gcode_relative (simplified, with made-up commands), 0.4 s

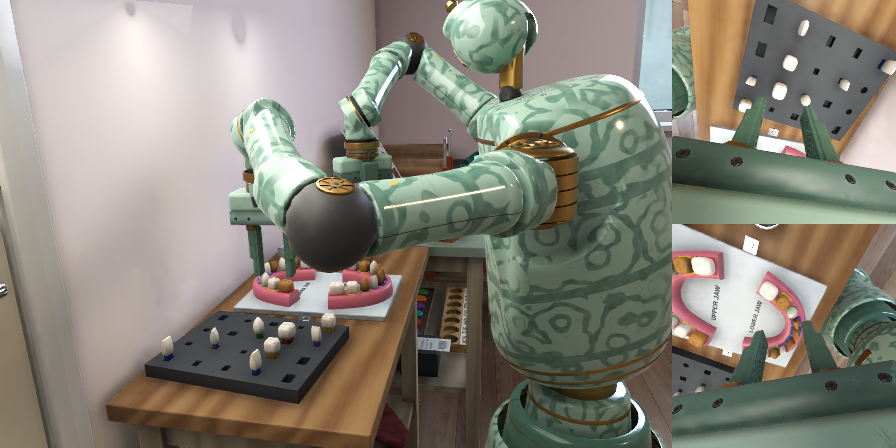R 411 -81 157, 0 0 -100, -84 -55 0, 40. L 488 239 155, 0 0 -100, 100 0 0, 40. Base. Camera 191 987 432, 25 -93 -26, -97 -24 -5

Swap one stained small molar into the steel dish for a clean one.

T1 G91 G1 X0.8 Y-1.5 Z-23.9 A0.0 B0.1 C13.5 S36.0
T2 G91 G1 X-27.9 Y-29.6 Z-21.1 A0.0 B0.0 C-1.9 S40.2
